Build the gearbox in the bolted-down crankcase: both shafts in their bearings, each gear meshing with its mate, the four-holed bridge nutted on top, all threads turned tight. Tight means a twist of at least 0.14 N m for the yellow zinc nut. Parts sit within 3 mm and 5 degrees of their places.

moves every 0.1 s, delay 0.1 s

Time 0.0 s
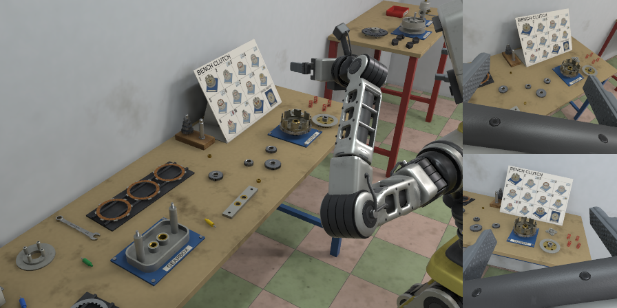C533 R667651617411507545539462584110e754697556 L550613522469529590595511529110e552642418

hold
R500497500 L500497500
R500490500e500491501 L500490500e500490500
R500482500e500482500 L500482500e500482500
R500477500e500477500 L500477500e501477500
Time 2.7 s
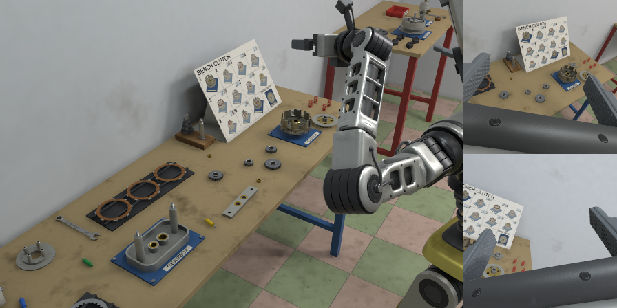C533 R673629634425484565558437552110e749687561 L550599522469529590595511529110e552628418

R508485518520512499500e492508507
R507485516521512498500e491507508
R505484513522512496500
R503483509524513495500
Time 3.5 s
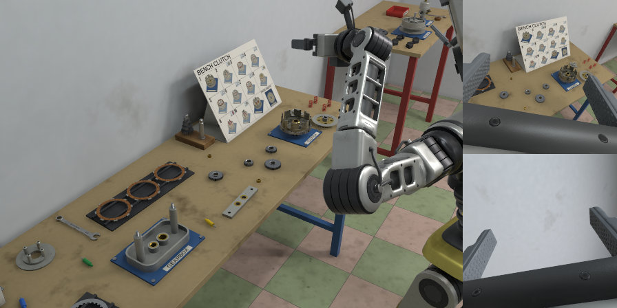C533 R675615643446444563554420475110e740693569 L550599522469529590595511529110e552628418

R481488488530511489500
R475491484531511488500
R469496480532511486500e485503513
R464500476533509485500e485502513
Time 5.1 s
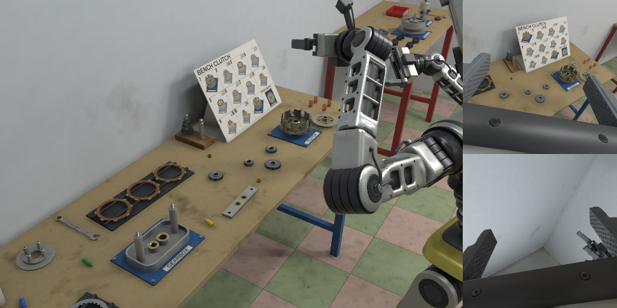C533 R611653608404498473520562424110e716692591 L550599522469529590595511529110e552628418

R491560511531498474500e488490511
R497556517530498474500e488490511
R502551521528498474500e488490510
R508545526526499474500e489490510
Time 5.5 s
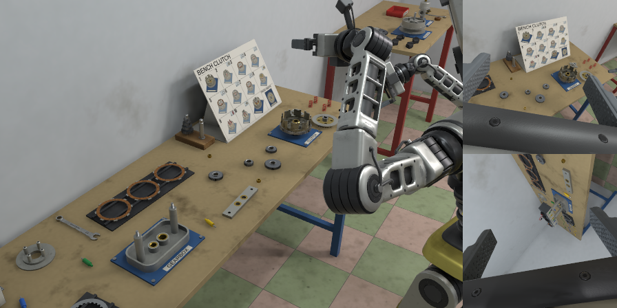C533 R606682613416552482554576464110e709687597 L550600522469529590595511529110e552628418

R513538529525499475500e490490509
R516531530524500476500e491491508
R518524531522500477500e491491507
R520518531520501478500e491491507
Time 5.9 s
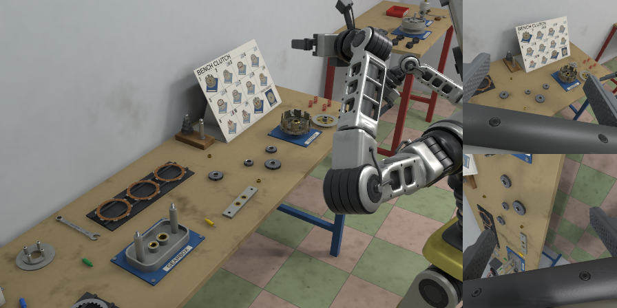C533 R611696624438579503578561488110e706684600 L550599522469529590595511529110e552628418

R521512530518502479500e492491506
R521507528517502480500e493492505
R521502526515502482500e494492505
R520499523514503484500e495493504
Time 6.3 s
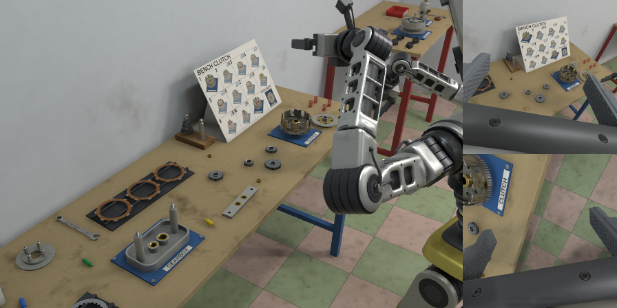C533 R621703639470590530595532501110e702680603 L550599522469529590595511529110e552628418

R518497520512503486500e495494504
R516495517510503487500e495493504
R514494515509503489500e496495503
R511494512508502491500e497496502
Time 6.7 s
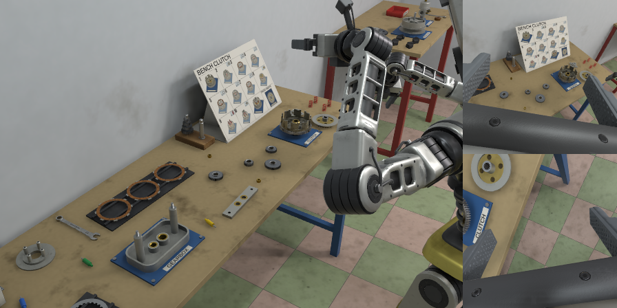C533 R629701647490588547599511500110e700677605 L550599522469529590595511529110e552628418

R509495509506502493500e498497501
R507496507504502495500e498497501
R505497504503501497500e499499501
R502499502
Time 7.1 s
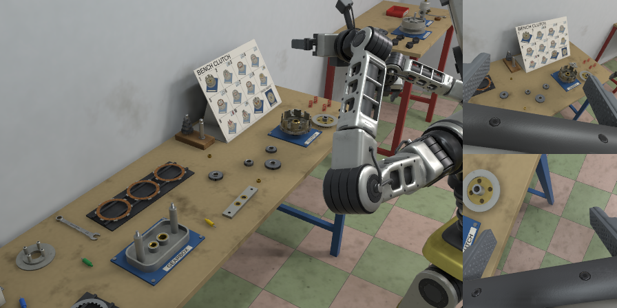C533 R633699651500584554600501498110e699676605 L550600522469529590595511529110e552628418

R501500501500500499500
hold
R500500500500500500500
hold
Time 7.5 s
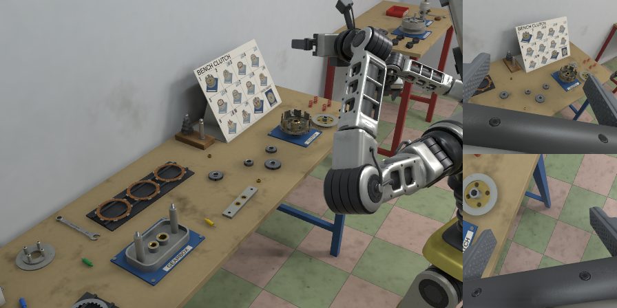C533 R633699651501584554600500498110e699676605 L550599522469529590595511529110e552628418

B500500501
B500500505
B500500511
B500500518
B500500525
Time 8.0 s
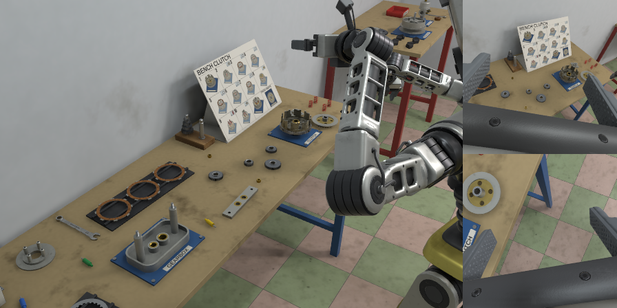C533 R630699651500584554600500500110e695676606 L549599520467529590594511532110e555628415

R499500499 L500500499 B500500532
B500500539
B500500544
R499499500 B500500550
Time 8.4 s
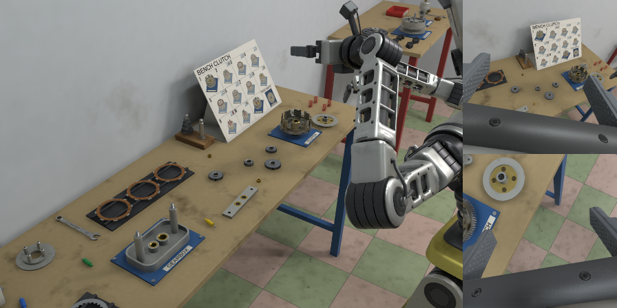C533 R613699647494584554599500511110e682676610 L547599509458529586590511541110e564628404

B500500555
B500500560
L500500499 B500500564
R499500499 B500500569
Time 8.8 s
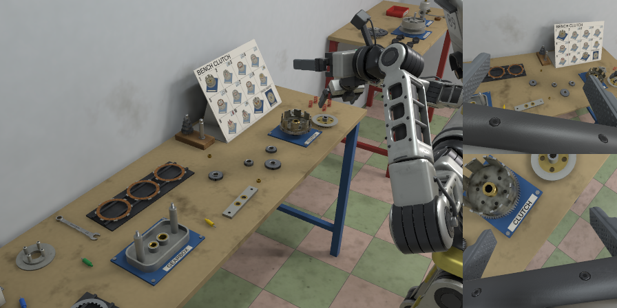C533 R590698639486584553597500525110e666676613 L546599492445529579583511554110e577628392

B500500573
B500500576
B500500578
B500500580
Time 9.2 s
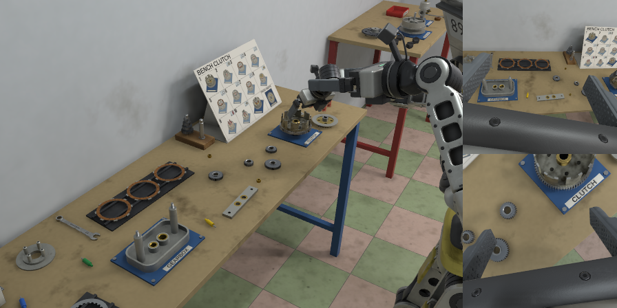C533 R559699621475584548589500546110e639676612 L549599468429529565569511571110e600628377

B500500582
R500500500 B500500583
B500500584
B500500583
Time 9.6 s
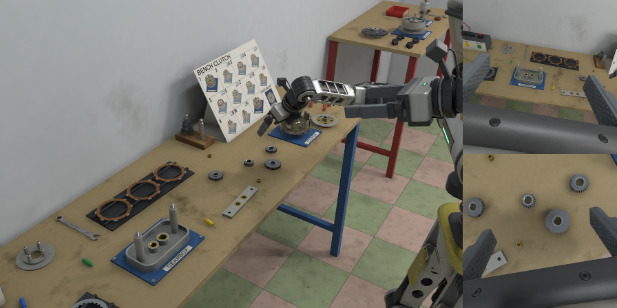C533 R527699589463584539573500569110e603676601 L560599439414529542547511588110e639628366

B500500583
B500500582
B500500580
B500500577
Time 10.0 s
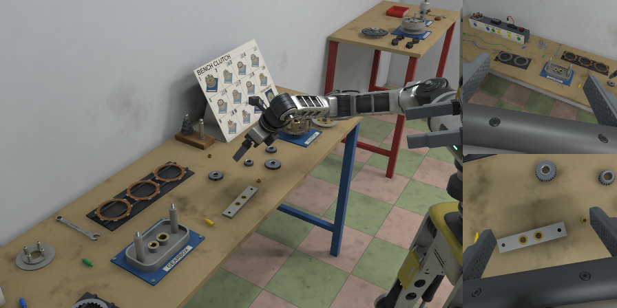C533 R507699553454584529553500585110e577676584 L576599417406529519523511597110e671628366

L500500500 B500500574
B500500571
B500500568
B500500563
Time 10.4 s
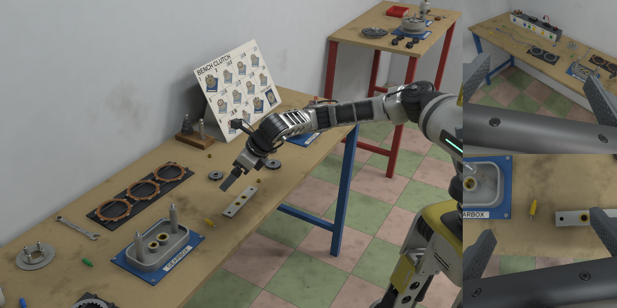C533 R497699519449584518533500595110e559676565 L595599401404529498501511599110e698628372

R500500501 B500500558
B500500553
B500500548
B500500542
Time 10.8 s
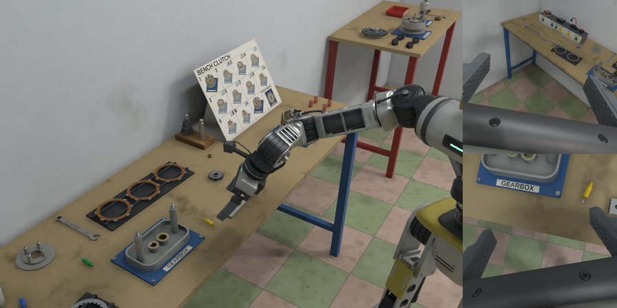C533 R495699491446584509516500599110e548676548 L612599392406529481484511598110e717628381

L499500500 B500500536
R500500501 B500500530
B500500523
B500500516
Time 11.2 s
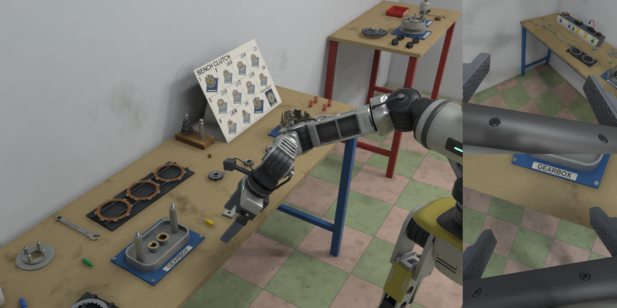C533 R496698474446584503505500600110e544676538 L622599388409529472474511596110e727628387

R500500501 L499500501 B500500509
hold
B504500495
B509500487
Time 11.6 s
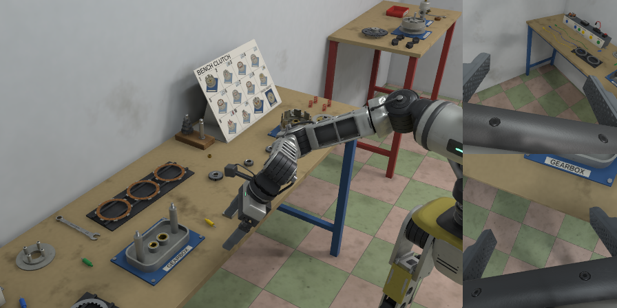C533 R496698471446584502503500600110e543676537 L624599387409529470471511595110e728628388

B514500479
R499501500 B520499471
R499501501 L499500500 B525499463
B530499455
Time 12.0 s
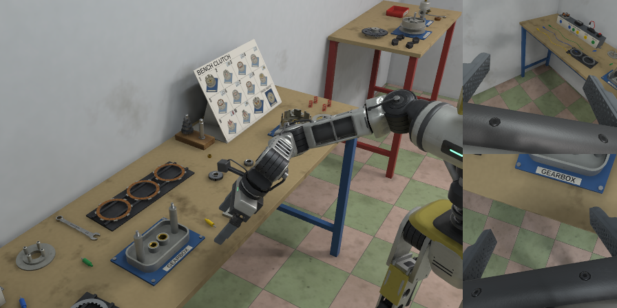C533 R490698479446584506510500599110e540676542 L611599386407529476478511597110e712628377

R499501501 B534499449
L499500500 B538498443
B542497437
B546497432
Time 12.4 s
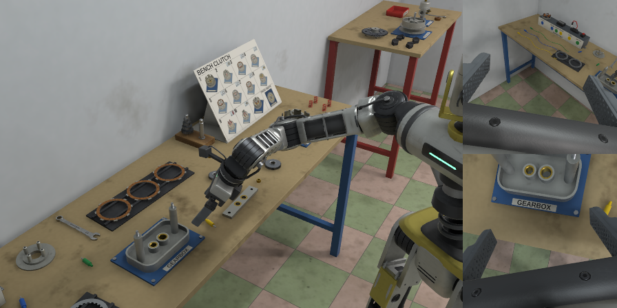C533 R478698495447584513524500597110e538676549 L586599385405529489492511599110e688628365

B548497428
L499500500 B550497425
R500500501 B552496422
L499500501 B554496419
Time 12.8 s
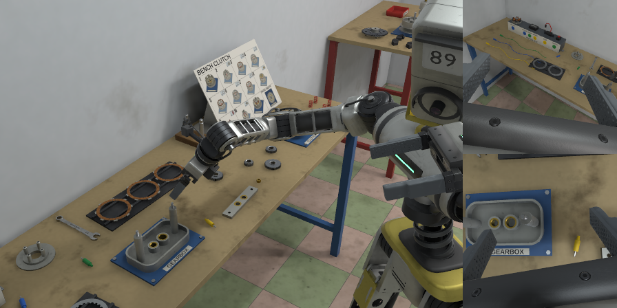C533 R464698526452584526547500588110e535676566 L541599394405529513517511598110e629627347

B555496418
B555496418
B554496419
B553496420
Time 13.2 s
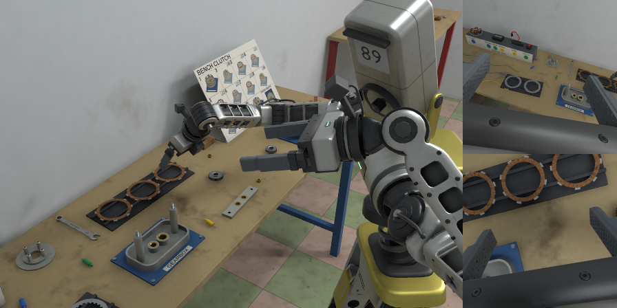C533 R457699561460584537568500574110e536676581 L499600413411529536541510591110e573627346

B552496422
B550496425
B548497428
B545497433
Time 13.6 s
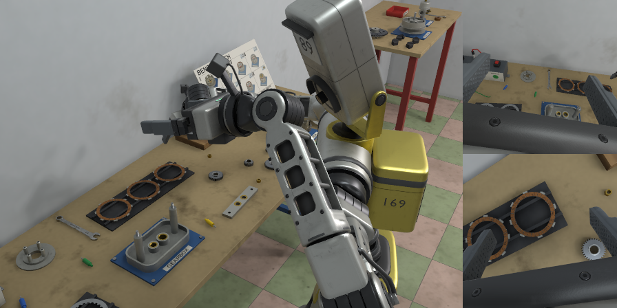C533 R460699594470584545583500556110e541676595 L465600441422529556561511579110e522627358

B542497438
B538498444
B533499450
R500499499 B528499457
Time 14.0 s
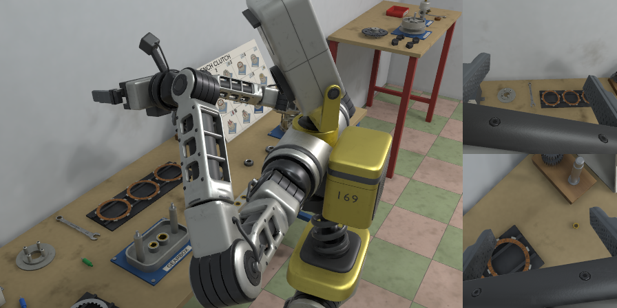C533 R466699616477584549591500541110e545676603 L446600464433529568573511568110e494627370

L502499498 B524499464
R500500499 B519499471
B514500479
B508500488
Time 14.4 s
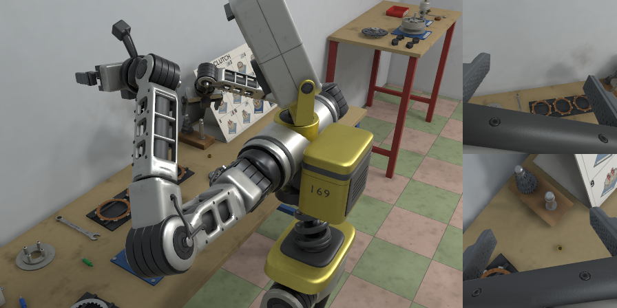C533 R472699632484584552595500530110e550676609 L434600483442529576581511558110e469628385

R499499499 L501500498
hold
hold
hold
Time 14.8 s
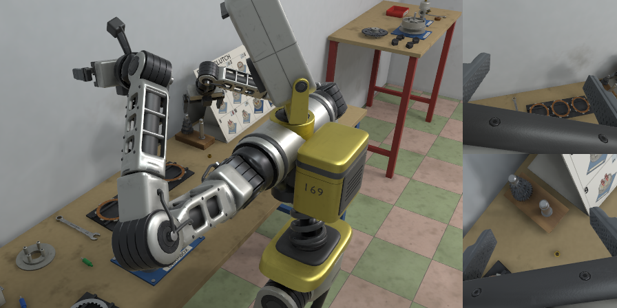C533 R473698633484584552596500529110e550676609 L434599485443529577581511557110e468628386

hold
hold
R499499501500500500460
R495497507500498500460e498494502
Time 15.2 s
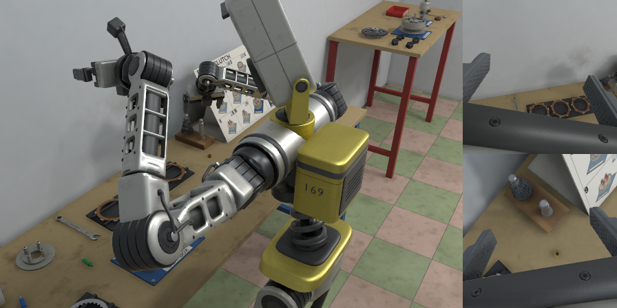C533 R473698633484584552596500529110e550676609 L434599485443529577581511557110e468628386

R489496515500496500460e496487504
R483501525500494500468e493488503
R478509530500493500500
R479519528500493500500
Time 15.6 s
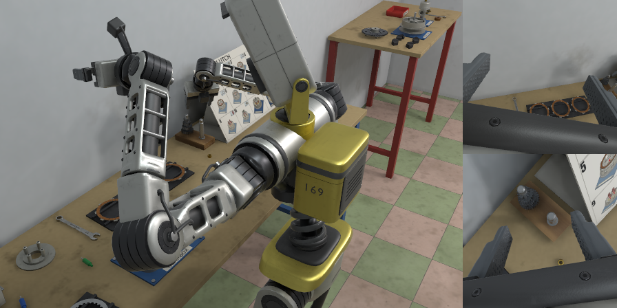C533 R467698641481584551594500535048e546672610 L434600485443529577581511557110e468628386

R482523523500493500500
R488521516500494501500
R493515510501496501500
R497509504
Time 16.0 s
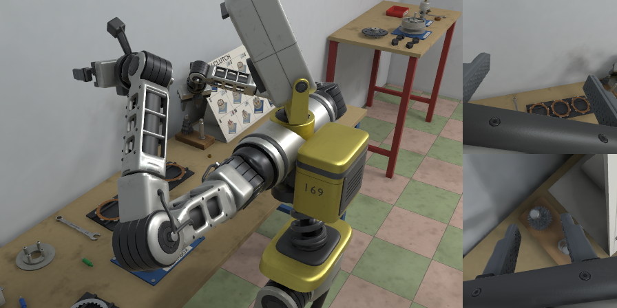C533 R461707650477584549590500543048e543673609 L434599485443529577581511557110e468628386

hold
R500500500500500500500
hold
R499501501
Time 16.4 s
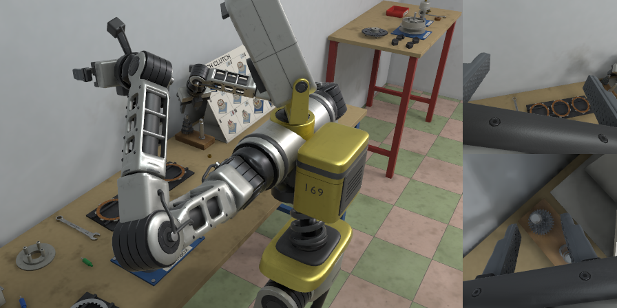C533 R460709651476584549590500544048e543673609 L434599485443529577581511557110e468628386

R495508502
R492516504
R493521506
R495521506
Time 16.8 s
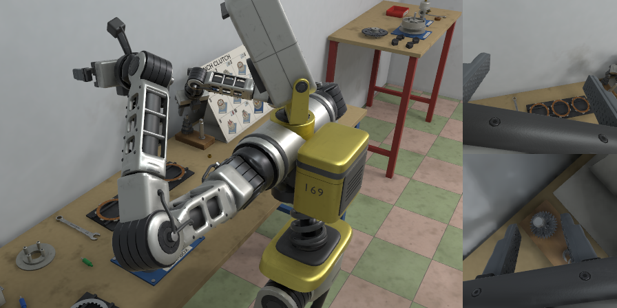C533 R457714653476584549590500544048e540675607 L434600485443529577581511557110e468628386

R497517505
R498513503
hold
R500502501
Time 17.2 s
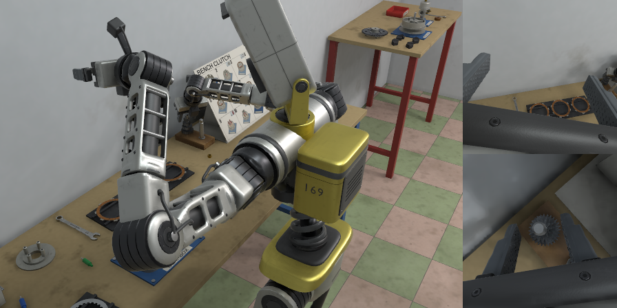C533 R457720654476584549590500544048e539676606 L434600485443529577581511557110e468628386

hold
R500499500500500500460
R500499500500500500460
R500500500500500500473
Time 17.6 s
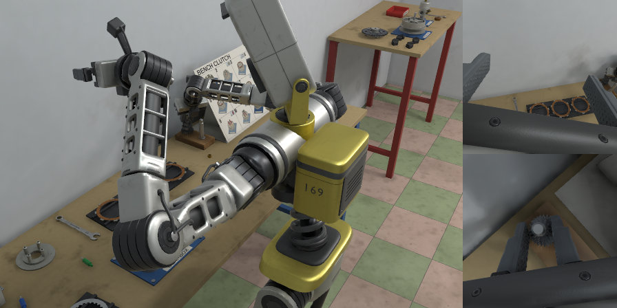C533 R456720654476584549590500544019e539676606 L434600485443529577581511557110e468628386

hold
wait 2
R500488500
R500476498500499500500
R499469489500496500500
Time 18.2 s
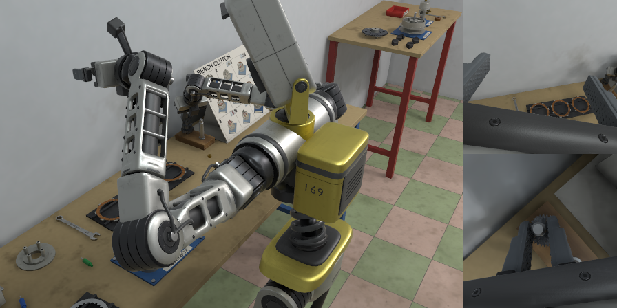C533 R456715654476584549590500544019e539675607 L433600485443529577581511557110e468628386

R498471475500492500500
R495475461500486501500
R494481451500482500500
R494485445500481500500
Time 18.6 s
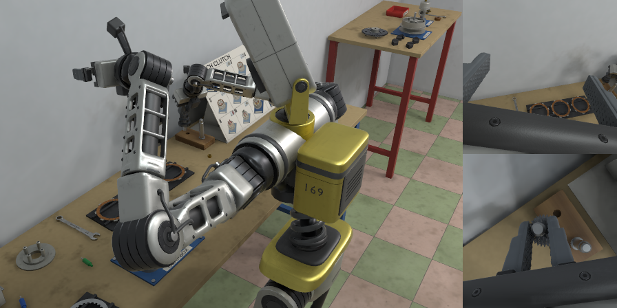C533 R455705639467584543579500561019e543673609 L434599485443529577581511557110e468628386

R494486443500480500500
R495487443500480500500
R495488444500480500500
R494489443500480500500
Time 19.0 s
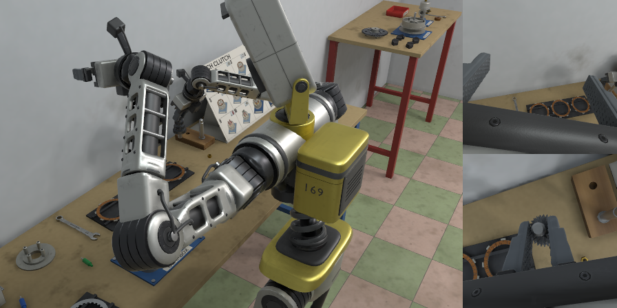C533 R453700617457584534561500579019e545674609 L434600485443529577581511557110e468628386

R494489442500480500500
R495489442500480500500
R495490442499480501500
R495490443499480501500
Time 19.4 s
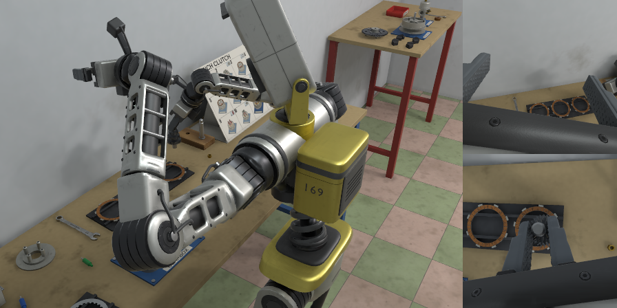C533 R450695589448584517531500595019e540675607 L434600485443529577581511557110e468628386

R496490443500481500500
R496491443500481500500
R496492443500480500500
R496493443500480500500
